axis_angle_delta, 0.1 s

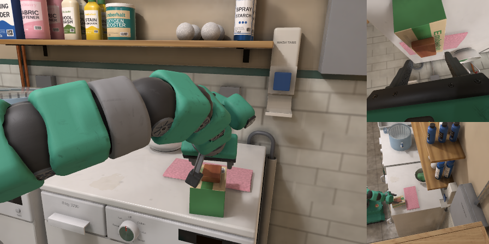R 489 -372 112, 72 9 -68, -13 99 -1, 74. Camera -92 -495 374, 91 31 -27, 33 -95 2

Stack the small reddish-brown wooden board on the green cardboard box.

position: -2.2 -0.4 4.0; rotation: -0.39 -0.92 0.02 0.2
